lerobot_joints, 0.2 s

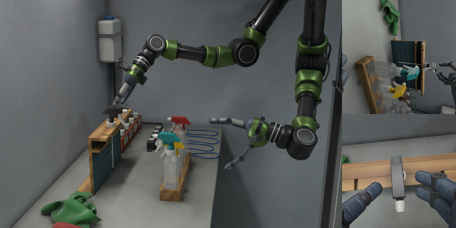R joints -21 27 74 30 -62 94, 712 48 317, 54 -1 -84, 0 -100 0, 42, tips 0 -31 145, 12 29 146, -12 29 147. L joints 80 -38 100 105 -98 54, 327 272 255, 92 -6 -39, 37 -18 91, 126, tips 0 75 145, 12 -74 147, -12 -74 147. Torso joints 830. Base. Camera 285 1532 712, 15 -95 -28, -99 -16 0
{"right_j1.pos": -21.3, "right_j2.pos": 27.2, "right_j3.pos": 74.3, "right_j4.pos": 30.4, "right_j5.pos": -61.6, "right_j6.pos": 94.4, "right_grip.pos": 34, "right_thumb_x.pos": 0.0, "right_thumb_y.pos": -30.7, "right_thumb_z.pos": 145.2, "right_index_x.pos": 11.5, "right_index_y.pos": 29.0, "right_index_z.pos": 146.4, "right_middle_x.pos": -11.5, "right_middle_y.pos": 28.6, "right_middle_z.pos": 146.7, "left_j1.pos": 79.8, "left_j2.pos": -38.3, "left_j3.pos": 99.7, "left_j4.pos": 104.9, "left_j5.pos": -97.8, "left_j6.pos": 53.6, "left_grip.pos": 100, "left_thumb_x.pos": 0.0, "left_thumb_y.pos": 75.2, "left_thumb_z.pos": 145.4, "left_index_x.pos": 11.5, "left_index_y.pos": -74.1, "left_index_z.pos": 146.5, "left_middle_x.pos": -11.5, "left_middle_y.pos": -74.1, "left_middle_z.pos": 146.5, "t1.pos": 829.9, "forward.pos": 0.0, "left.pos": 0.0, "turn_left.pos": 0.0}

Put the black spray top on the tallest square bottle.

{"right_j1.pos": -21.3, "right_j2.pos": 27.2, "right_j3.pos": 74.3, "right_j4.pos": 30.3, "right_j5.pos": -61.5, "right_j6.pos": 94.5, "right_grip.pos": 37, "right_thumb_x.pos": 0.0, "right_thumb_y.pos": -32.1, "right_thumb_z.pos": 145.8, "right_index_x.pos": 11.5, "right_index_y.pos": 31.4, "right_index_z.pos": 146.7, "right_middle_x.pos": -11.5, "right_middle_y.pos": 31.3, "right_middle_z.pos": 146.9, "left_j1.pos": 79.7, "left_j2.pos": -38.3, "left_j3.pos": 99.7, "left_j4.pos": 104.9, "left_j5.pos": -97.7, "left_j6.pos": 53.6, "left_grip.pos": 100, "left_thumb_x.pos": 0.0, "left_thumb_y.pos": 75.2, "left_thumb_z.pos": 145.4, "left_index_x.pos": 11.5, "left_index_y.pos": -74.1, "left_index_z.pos": 146.5, "left_middle_x.pos": -11.5, "left_middle_y.pos": -74.1, "left_middle_z.pos": 146.5, "t1.pos": 829.9, "forward.pos": 0.0, "left.pos": -0.1, "turn_left.pos": 0.0}
